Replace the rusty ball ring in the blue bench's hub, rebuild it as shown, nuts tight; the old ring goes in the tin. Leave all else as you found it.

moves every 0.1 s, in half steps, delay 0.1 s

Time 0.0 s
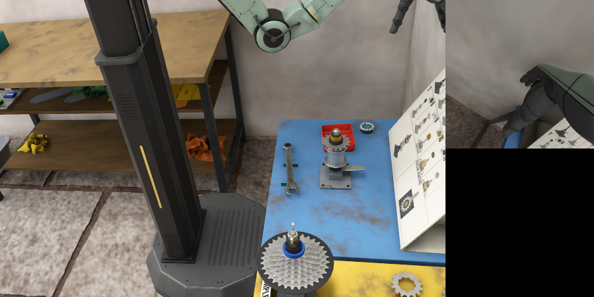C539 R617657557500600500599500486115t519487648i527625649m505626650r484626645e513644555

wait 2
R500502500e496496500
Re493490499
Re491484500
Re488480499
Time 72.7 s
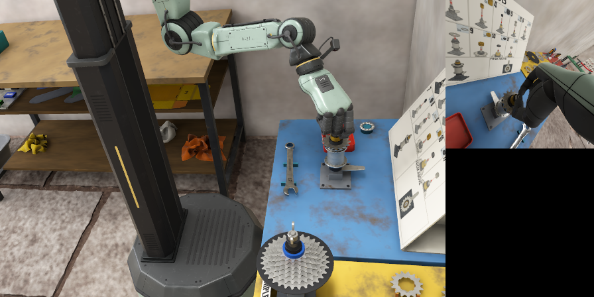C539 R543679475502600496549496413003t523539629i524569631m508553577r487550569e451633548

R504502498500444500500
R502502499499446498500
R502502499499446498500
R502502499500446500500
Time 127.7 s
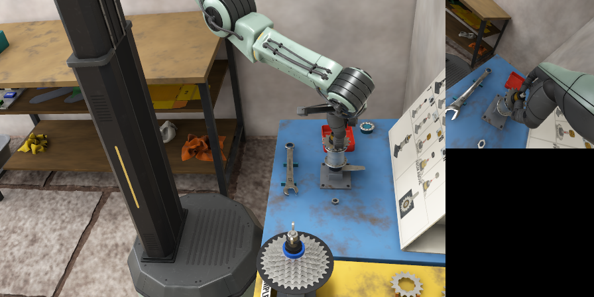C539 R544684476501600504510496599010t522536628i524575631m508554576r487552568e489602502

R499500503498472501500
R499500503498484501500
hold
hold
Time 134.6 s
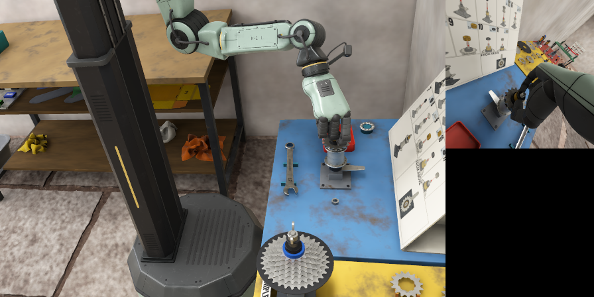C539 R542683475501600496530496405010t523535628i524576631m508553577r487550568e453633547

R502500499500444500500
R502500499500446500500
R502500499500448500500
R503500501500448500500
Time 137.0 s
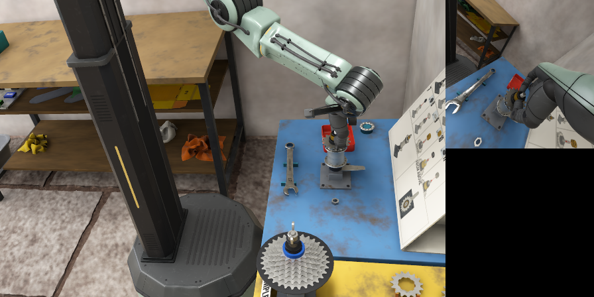C539 R544683476500600504500496600010t523535628i524575631m508554576r487551568e493598500

R498500501498486501500
R498500501
hold
hold
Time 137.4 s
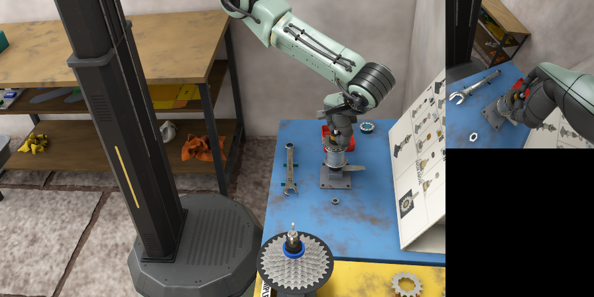C539 R544683476499600504486496599011t523535629i524575631m508554576r487551568e498592499

R498500501500504500500t501506498i501493497
R498500501500506500500t500502499i500498499
R498500501500512500500t500499500i500501500
R498502501500520500500
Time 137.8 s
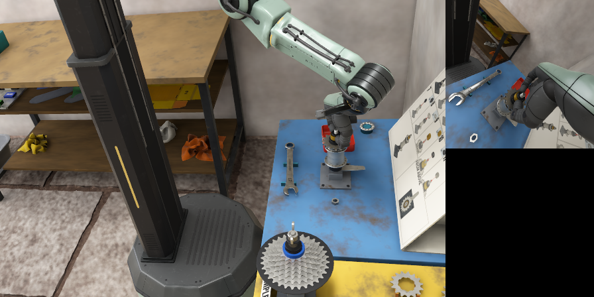C539 R544683476499600504489496599011t523535629i524576631m508554576r487551568e497592499

R500502500500532500500t500499500i500501500
R499502498497544499500t500499499
R499502498497556499500t501496500i500504499
R497502499499564498500t501495500i500504499
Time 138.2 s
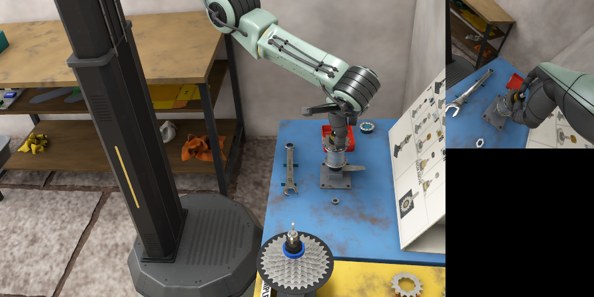C539 R544683476500600504515496599014t522533629i524578631m508554576r487551568e490601502

R498500496499570498500t501496500
R499500498499574498500t500500499i499502500m500499505r500498504
R499500498499576498500m500500507r500497507
R499500498501578497500t499502500m500500507r500498509
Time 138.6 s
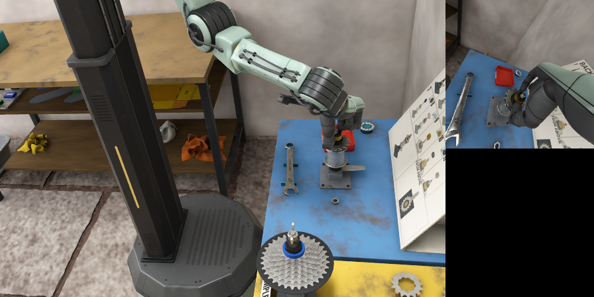C539 R544683476502600503562497578020t523529628i524582630m508554579r487550570e476616511

R497500499501578497500m500500507r500499507
R497500499499576498500m500499506r500500505
R497500499499576498500t500501500m500499505
R499498498499576498500
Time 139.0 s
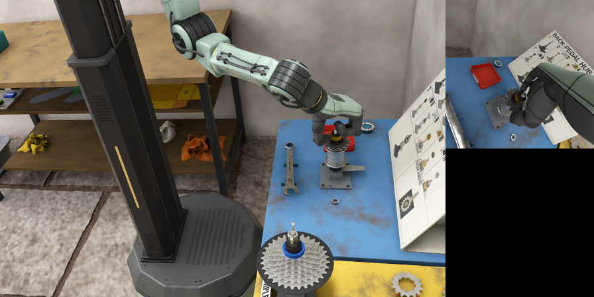C539 R544684475503600501597496525018t522530629i523582630m508553588r487548579e460628529

R499498498499574498500r500500501
R497498499499568498500
R498498501497564499500
R498498501497560499500
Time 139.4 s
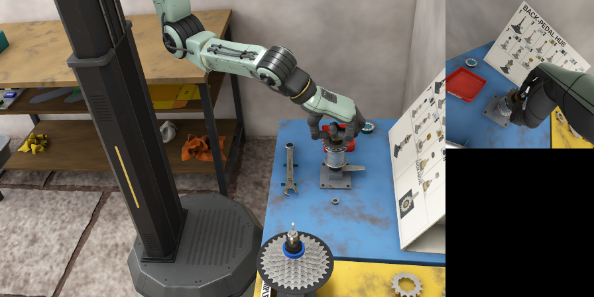C539 R543684475503600500598497479017t522531629i523582630m508553589r487548580e454632539

R498498501499556498500
R498498501499554498500
R500498500497552499500
R498500501498552501500
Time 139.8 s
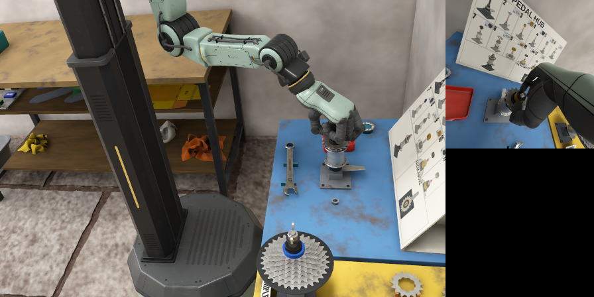C539 R543684475503600498580496440017t522531629i523582630m508553589r487548580e449633546

R500498500500552500500
R501498502500552500500
R501500502498552501500
R499500503498556501500
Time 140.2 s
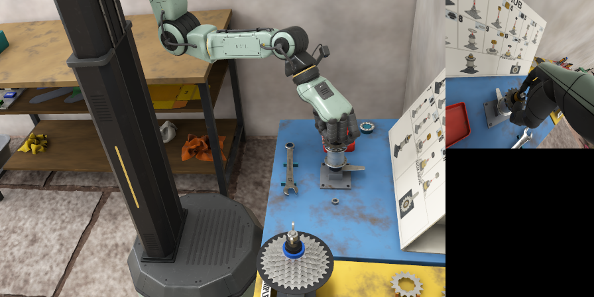C539 R543683475502600497551496414017t522531629i523582630m508553589r487548580e450633548

R499500503500560500500
R501500502500564500500
R501500502501570502500
R501500502501574502500
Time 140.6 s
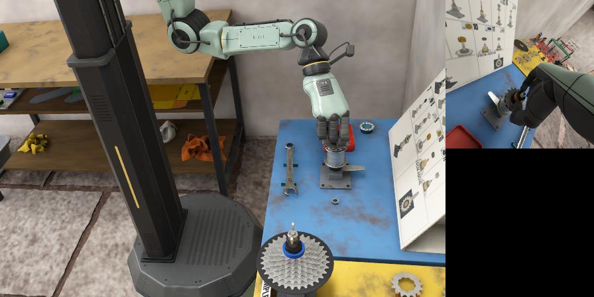C539 R542683475501600496506496400017t522531629i523582630m508553589r487548580e457632546

R501500502501576502500
R501500502501576502500
R501500502501576502500
R502500504503574501500
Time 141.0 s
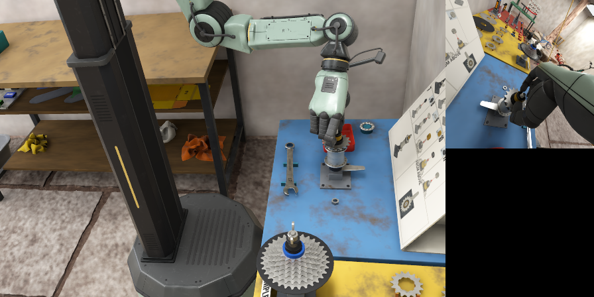C539 R542683476499600495450495413017t522531629i523582630m508553589r487548580e473627541

R502500504503574501500
R501500502503570501500
R501500502503562501500
R500498500503548501500
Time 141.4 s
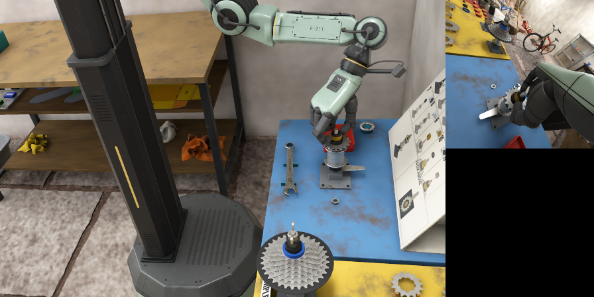C539 R543684476497600497413496452017t522531629i523582630m508553589r487548580e490617533

R500498500503532501500
R498500501503518501500
hold
hold
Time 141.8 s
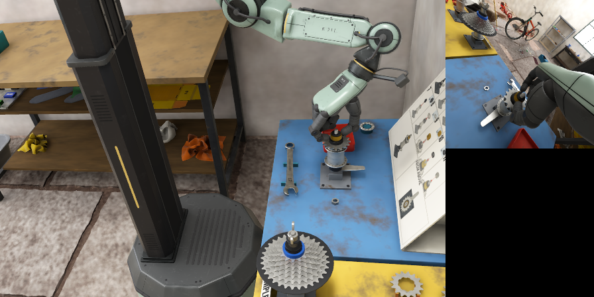C539 R542683477496600499404495472017t522531629i523582630m508553589r487548580e498610527

Rt500501500i500499500
R502500499500498500500t500505500i500495500
R502500499499496498500
R500500500499492498500i501495500
R498500501500486500500t500497500i501495500
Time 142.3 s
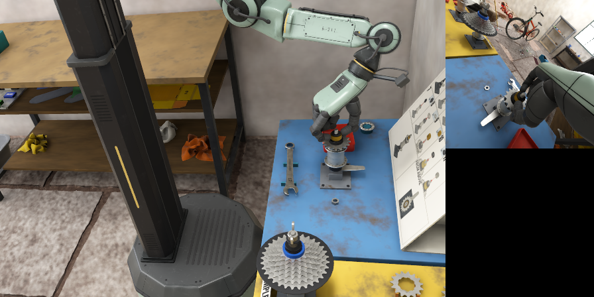C539 R543683476496600498405496470013t522534629i523578630m508553589r487548580e497610528

R498500501501478502500t500500499i500498499
R497500499500466500500t500505497i500495497m500500497r500500497
R500500500500454500500t500510496i501492496m500500496r500500496
R500500500500440500500t501510496i502491496
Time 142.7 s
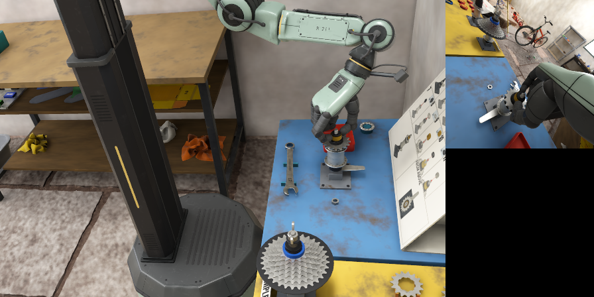C539 R543684476496600498414496450012t523534628i524576630m508553588r487548578e490617533

R499500498499430498500t501511496i502490496m500500496r500500496
R499498498499428498500t501510497m500500496
R499500498500426500500m500500496r500500497
R499500498500426500500i502489496m500500496r500501497
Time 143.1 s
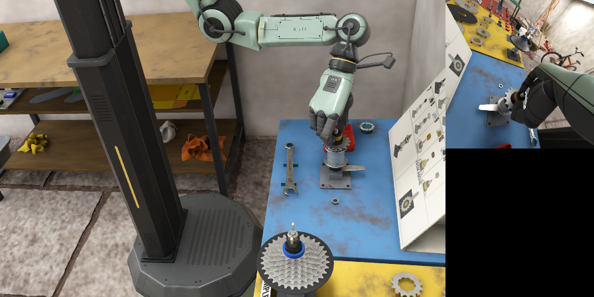C539 R542683476498600497445496417010t522535628i524576630m508553583r487548574e478625539

R499500498499426498500m500500496r500501497
R501500497499426498500
R501500497499428498500m500500497r500501497
R501500497499432498500
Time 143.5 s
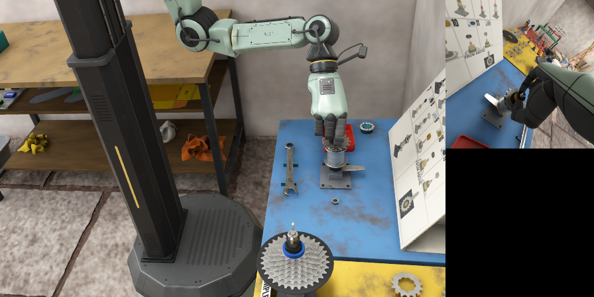C539 R542683475499600497498497400010t522535628i524576630m508553578r487549571e461631545

R502500499499436498500i501490495m500501498r500501498
R502500499499440498500r500502499
R502500499500444500500
R500500500500448500500
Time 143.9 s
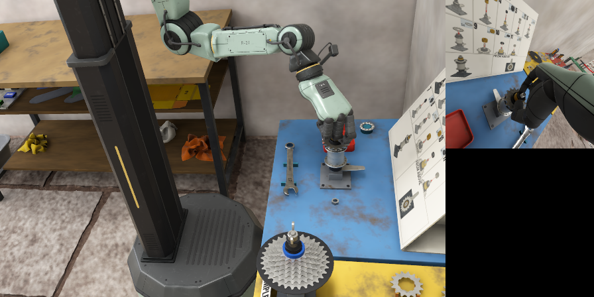C539 R543683475502600497546496412010t522535629i524575630m508554576r487551568e451633548

R502500499499448498500
R502500499499448498500
R502500499500446500500
R502500499500446500500
